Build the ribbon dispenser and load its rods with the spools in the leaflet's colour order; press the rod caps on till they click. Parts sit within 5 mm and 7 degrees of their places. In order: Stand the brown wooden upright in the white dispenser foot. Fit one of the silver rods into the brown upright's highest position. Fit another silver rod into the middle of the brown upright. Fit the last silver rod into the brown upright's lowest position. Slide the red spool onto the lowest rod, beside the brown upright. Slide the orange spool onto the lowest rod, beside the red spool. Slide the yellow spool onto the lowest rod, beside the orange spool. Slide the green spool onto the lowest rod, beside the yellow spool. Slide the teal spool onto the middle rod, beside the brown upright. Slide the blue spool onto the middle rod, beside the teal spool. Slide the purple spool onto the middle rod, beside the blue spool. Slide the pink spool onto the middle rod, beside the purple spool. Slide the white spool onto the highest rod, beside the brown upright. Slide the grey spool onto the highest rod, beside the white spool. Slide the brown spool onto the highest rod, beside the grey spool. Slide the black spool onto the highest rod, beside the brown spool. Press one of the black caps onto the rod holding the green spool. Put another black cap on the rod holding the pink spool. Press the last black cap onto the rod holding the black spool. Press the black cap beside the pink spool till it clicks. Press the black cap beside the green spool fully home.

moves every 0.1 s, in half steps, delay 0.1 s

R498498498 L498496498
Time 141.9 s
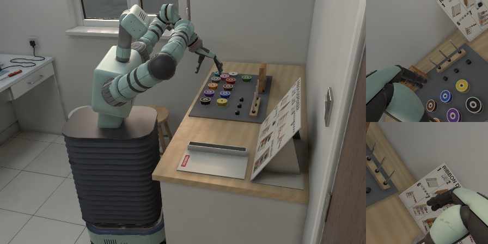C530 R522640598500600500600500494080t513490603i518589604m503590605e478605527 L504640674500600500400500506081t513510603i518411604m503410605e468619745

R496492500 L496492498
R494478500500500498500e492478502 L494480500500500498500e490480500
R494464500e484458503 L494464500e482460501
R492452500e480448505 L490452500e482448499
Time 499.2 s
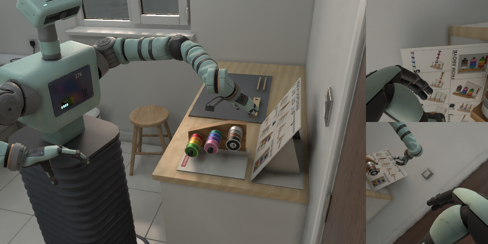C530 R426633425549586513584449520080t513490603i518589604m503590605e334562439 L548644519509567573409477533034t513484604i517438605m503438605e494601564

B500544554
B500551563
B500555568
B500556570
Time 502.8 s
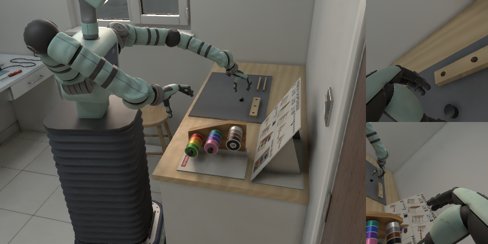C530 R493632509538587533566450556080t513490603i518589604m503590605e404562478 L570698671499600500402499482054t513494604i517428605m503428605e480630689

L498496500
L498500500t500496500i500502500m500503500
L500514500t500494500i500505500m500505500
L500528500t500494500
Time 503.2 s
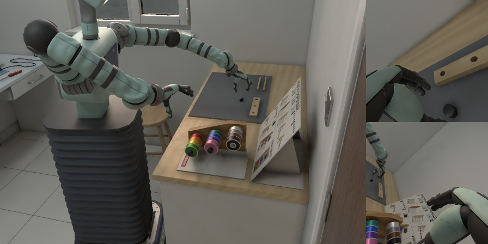C530 R493632509538587533566450556080t513490603i518589604m503590605e404562478 L570699671500600499402500481051t513493604i517429605m503429605e480630689

L498534500t500495500i501505500m500505500
L498536500500500498500t500496500i501505500m500505500
L498534500t500496500i500505500m500505500
L498530500t500496500i500505500m500505500
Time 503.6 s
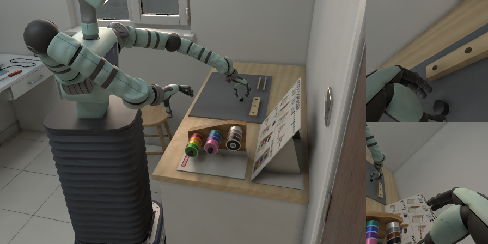C530 R493632509538587533566450556080t513490603i518589604m503590605e404562478 L570708671500600499402500482039t513487604i518435605m503435605e481635685

L498516502t500496500i500505500m500505500
L498504500t500496500i500505500m500505500
Lt500496500i500505500m500505500
Lt500496500i500506500m500505500
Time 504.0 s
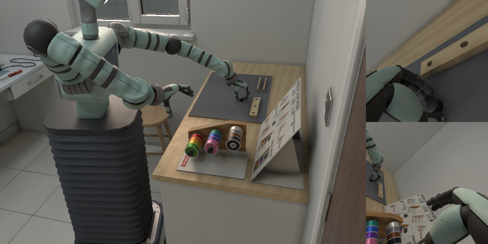C530 R493632509538587533566450556080t513490603i518589604m503590605e404562478 L571711671500600499402500482029t513482604i518441605m503441605e481638683

Lt500496500i500506500m500505500
Lt500496500i500506500m500505500
Lt500496500i500506500m500505500
Lt500498500m500505500
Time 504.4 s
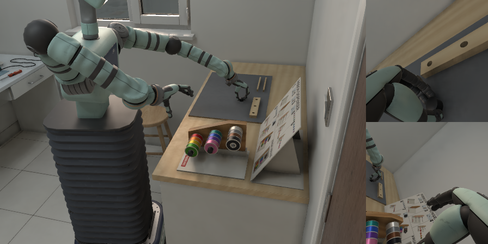C530 R493632509538587533566450556080t513490603i518589604m503590605e404562478 L571711671500600499402500482018t513478604i518447606m503447605e481638683

Lt500501500i500501499m500505500
Lt500495499i500505499m500501500
Lt501486496i499509497m500502498
L498492500t502478493i499513495m500503497
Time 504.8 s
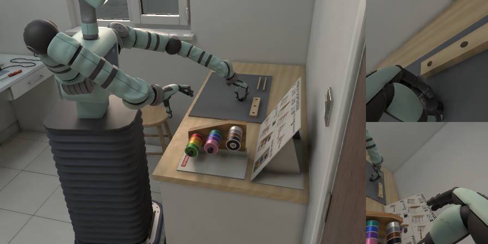C530 R493632509538587533566450556080t513490603i518589604m503590605e404562478 L571711671500600499402500482016t513479605i518450606m503450606e481638683

L496472500502500500500t502478493i499514495m501505497
L494450498504500500500m501506497
L490436494510502504500i499514495
L484428489518504509500t502482494i498513495m500506498
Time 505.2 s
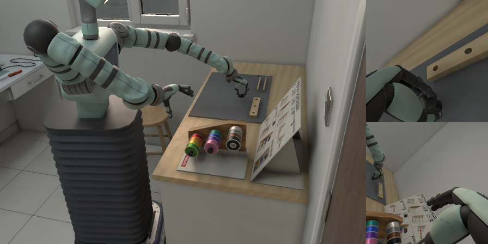C530 R493632509538587533566450556080t513490603i518589604m503590605e404562478 L570706671500600500402500482013t513476604i518451606m504449605e481634686

L480424485526504511500t502480493i498513494e510448504
L479422481530504511500e514446494
L479424481530504513500m500507497
L479424481532504513500
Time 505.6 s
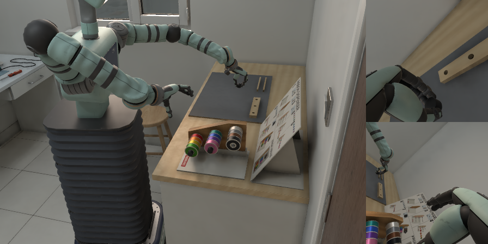C530 R493632509538587533566450556080t513490603i518589604m503590605e404562478 L567690668494598518401497484013t512476604i517450605m503449605e482624688

L479426481532504513500
L479426481532506513500
L477424481532506513500
L477424481532504513500
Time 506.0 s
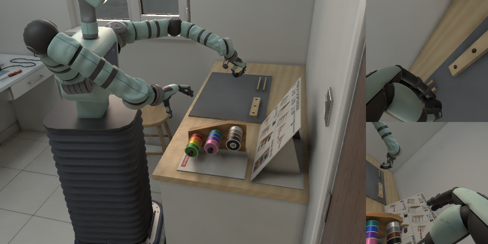C530 R493632509538587533566450556080t513490603i518589604m503590605e405562478 L562672665486589543401491487013t512476604i517451605m503450605e484615685

L479426481532504513500
L479428481532504513500
L480438485528502511500
L484452489520502509500
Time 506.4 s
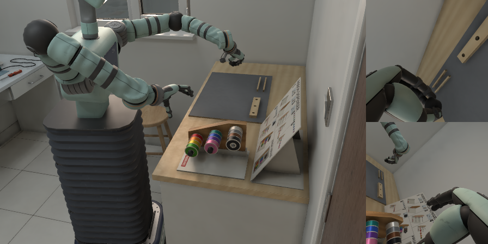C530 R493632509538587533566450556080t513490603i518589604m503590605e404562478 L557656661481576563402486487013t512476604i517451605m503450605e487607680

L490472494510502506500
L496490500504500502500t502487496i500510497m501505498
hold
hold
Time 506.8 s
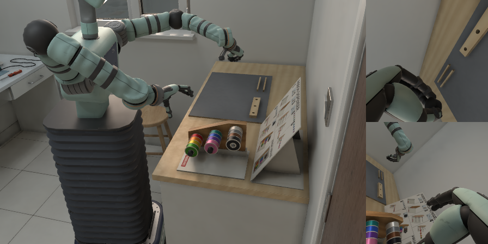C530 R493632509538587533566450556080t513490603i518589604m503590605e404562478 L556651660479570568402484487014t513476604i518450606m503450605e488604677

Lt501486496
B501494493
B501484480
B502474466
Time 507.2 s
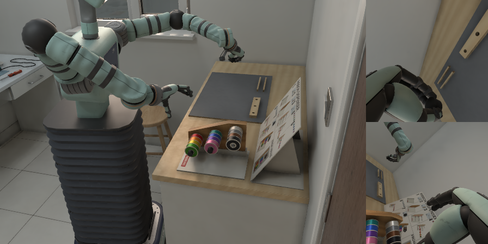C530 R492632508538587532567450556080t513490603i518589604m503590605e404562477 L556652659479571568402483488014t513476604i518450606m503450605e489604676

B502464453
L497492484502500500500 B502456443
B502450435
L494494500 B502446430
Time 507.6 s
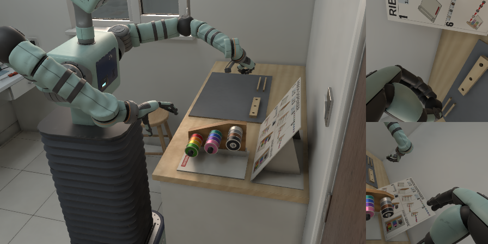C530 R476633475543587526575450544080t513490603i518589604m503590605e387562462 L564652614490570570402483503014t513476604i518451606m503450605e498604647

B502444428
B502445429
B502449434
B502454441
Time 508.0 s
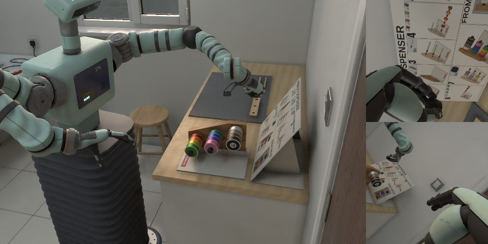C530 R447633437548586516582450527080t513490603i518589604m503590605e357562444 L562651554506570571405483525014t513476604i518451606m503450605e506603601

B502462451
B501471463
B501482476
B501493490
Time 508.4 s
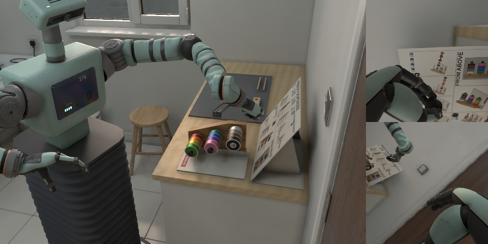C530 R425633417549586510585450516080t513490603i518589604m503590605e334562436 L555651518515570570408483537014t513476604i518451606m503450605e505604568

hold
hold
hold
hold
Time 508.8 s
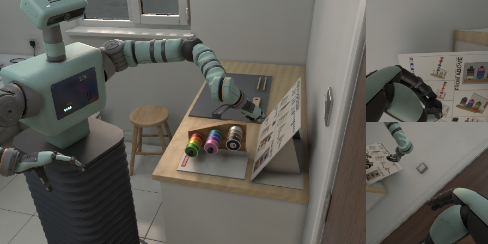C530 R423632417549587508585450515080t513490603i518589604m503590605e331562435 L555652515516570569409483538014t513476604i518451606m503450605e504604564

hold
hold
hold
hold
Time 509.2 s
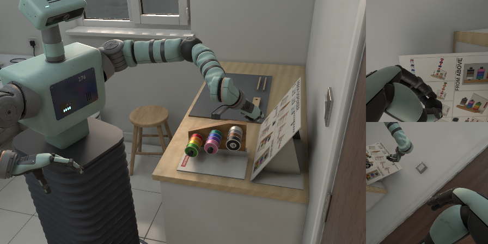C530 R422633416549586509585450514080t513490603i518589604m503590605e331562435 L554651514516570569409483538014t513476604i518451606m503450605e504604564

L492510504510502498500
L482522499520502497500
L476530495526502495500
L474536495530504493500
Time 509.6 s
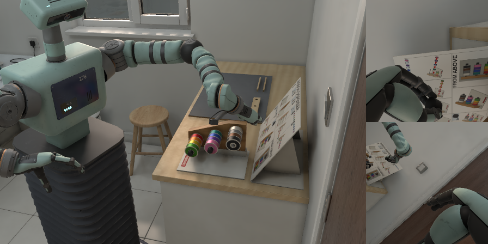C530 R423632416549587509585450515080t513490603i518589604m503590605e331562435 L552655515518563576409481537014t513476604i518451606m503450605e504605561

L474538497532504493500
L472538499532504495500
L472538499532504495500
L474536499532502495500
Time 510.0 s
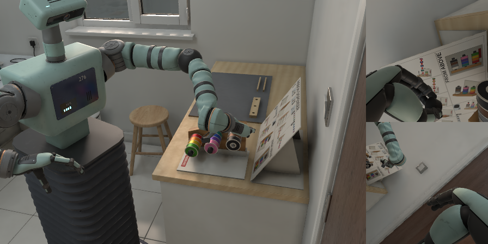C530 R423632416549587509585450515080t513490603i518589604m503590605e331562435 L546663514523541588409476535014t513476604i518451606m503450605e502611553

L474538499532504495500
L472538499530504495500
L472538499530504493500
L474538501530504493500
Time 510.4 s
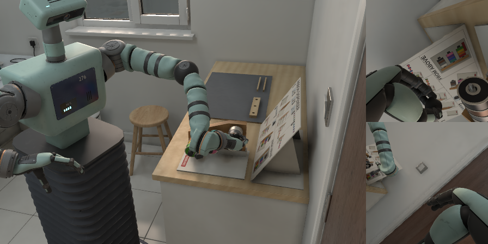C530 R423632416549587509585450515080t513490603i518589604m503590605e331562435 L541671513526518595409472531014t513476604i518451606m503450605e498619544

L478530501526504495500
L484522501520502497500
L490510502
L496502504502500500500
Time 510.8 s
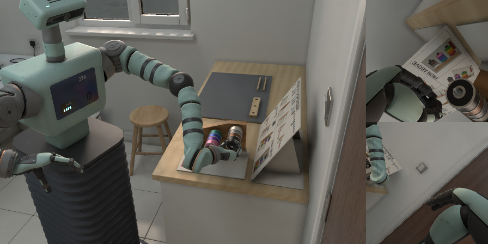C530 R423632416549587509585450515080t513490603i518589604m503590605e331562435 L537677513529500596409470527014t513476604i518451606m503450605e493627537

hold
hold
L502526508504498500500t502485496
L506550512506498498500t503484496i499511496
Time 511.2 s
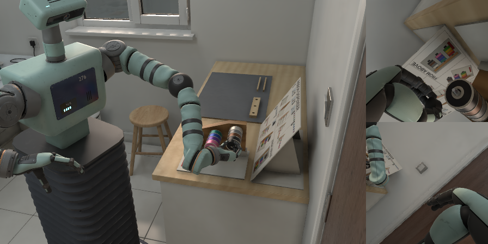C530 R423632416549586509585450515080t513490603i518589604m503590605e331562435 L537678513528499596409469527014t513476604i518451606m503450605e493628537

L505544518504498498500t503483495m501506498
L505526522502498500500t502481493i499513494m501507497
L505508524502500500500t502483494i499512495m500506497
L505498526t501484495
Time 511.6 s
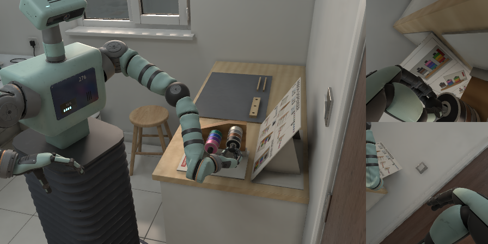C530 R423632416549587509585450514080t513490603i518589604m503590605e331562435 L539687516526495596408469524013t514476604i518451605m504450605e490636536

L503496524i498511496m500505498
L503494520
L501492516
L499490516
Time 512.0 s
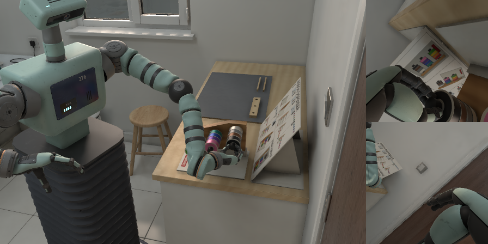C530 R423632416549586509585450515080t513490603i518589604m503590605e331562435 L540686521527495596408469524013t513476604i517451605m503450605e492635540

L499490518
L501492520t502482494i500513495m500506497
L501492520t502480493i500514494m500507497
L503492522t502478492i499515494
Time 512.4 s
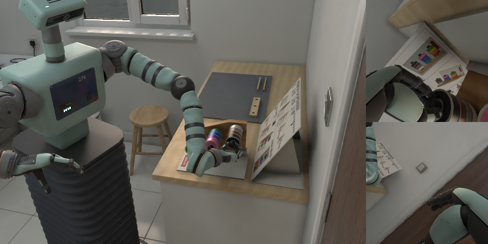C530 R423633416549586509585450514080t513490603i518589604m503590605e331562435 L539685522527495596408469524013t513476604i518451605m503450604e495633542

L503492522
hold
hold
hold
L502500510
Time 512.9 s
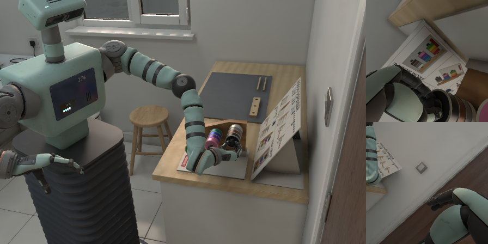C530 R423633416549586509585450514080t513490603i518589604m503590605e331562435 L539684523527495596408469524012t513476604i516451605m503450604e496631543

L500502504
L498502500
L496502494
L494502490
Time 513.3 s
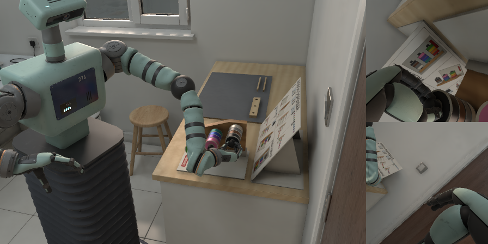C530 R423632416549587509585450515080t513490603i518589604m503590605e331562435 L539685523527495596408469524012t513476604i516451605m502450604e495632542

L492502488500502500500t501478492
Lt500481494i501513495m501506498
Lt499485495i501510496m501505498
hold
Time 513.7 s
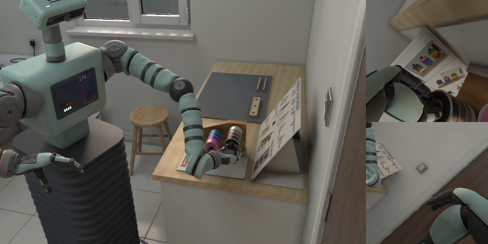C530 R423633416549587509585450515080t513490603i518589604m503590605e331562435 L538686520528495596408469525013t513476604i516451605m503450605e493634540

hold
Lt500484495
hold
L502494510
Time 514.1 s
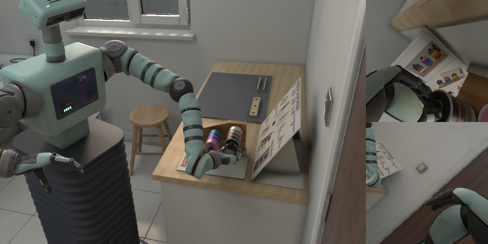C530 R423632416549587509585450515080t513490603i518589604m503590605e331562435 L538686520528495596408469525013t512476604i517452605m503450605e493634540

L503490518500498500500
L505488522
L503490520500498500500
L502492514
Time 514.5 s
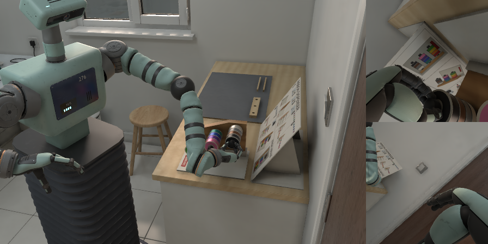C530 R423632416549586509585450514080t513490603i518589604m503590605e331562435 L539685523527495596408469524013t512476604i517452605m503450605e495632542

Lt501481494i500510497
Lt501479493i500511496m501506498
L502498512t502477492i500513495m501507497
Lt501482495i499510497m500505498
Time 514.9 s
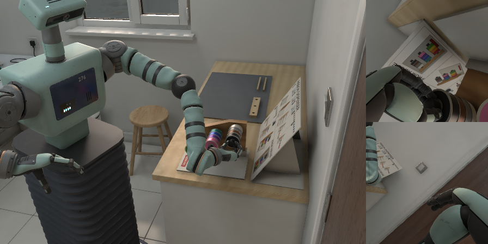C530 R423633416549586509585450514080t513490603i518589604m503590605e331562435 L539684523527495596408469524013t512476604i518452605m503450605e495632543

L500498508t500494499i499503499m500502499
L500498506t500501500i499499500m500499500
L500498504t500501500i500498500m500499500
Lt500502500i500498500m500498500
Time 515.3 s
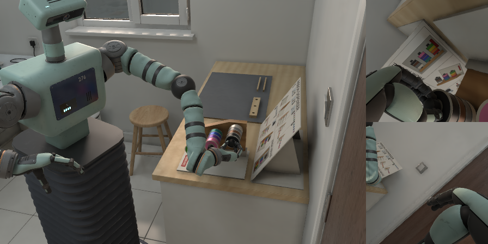C530 R423632416549586509585450515080t513490603i518589604m503590605e331562435 L539685523527495596408469524015t512478605i517451605m503449604e495632543

L498496500t500502500i500498500m500498500
L496496498t500505500i500492500m500493500
L496496498t501510500i500483500m500488501
L496496494t501514500i500476499m500484501
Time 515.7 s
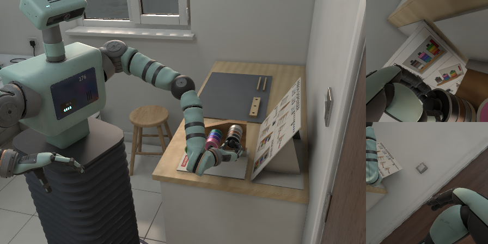C530 R423632416549587509585450515080t513490603i518589604m503590605e331562435 L539685523527495596408469524019t512480605i518449605m503447605e494632542

L493494478i500479498m500486500
L487488462t500506500i500491500
L481472457i500500501
L475452463i500504501e491464468
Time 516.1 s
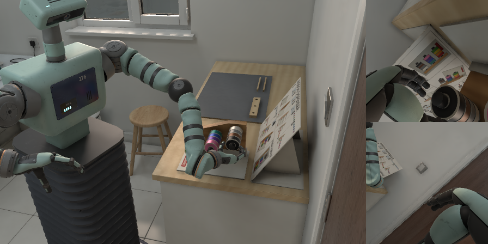C530 R423632416549587509585450515080t513490603i518589604m503590605e331562435 L538684517526495596408469523054t513493605i518424604m503429605e492633538

L467434473e495424466
L461424483e493404464
L464430489e487414470
L472446493e487440478
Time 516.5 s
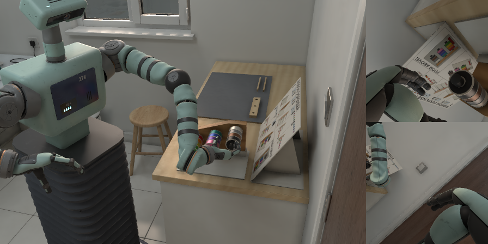C530 R423632416549587509585450515080t513490603i518589604m503590605e331562435 L531671510527495596408469524053t513494605i518428605m503428605e490619531

L486468498
L496488502
hold
hold
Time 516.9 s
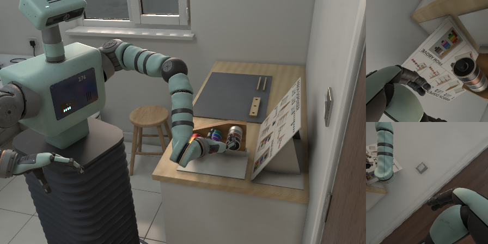C530 R423632416549586509585450515080t513490603i518589604m503590605e331562435 L527664508527495596408469524053t512494605i518428605m503428605e489610528

hold
L486522514498500502500t500496500i500505500m500505500
L471548525498500504500
L463566533498498506500t500496500i500505500m500505500
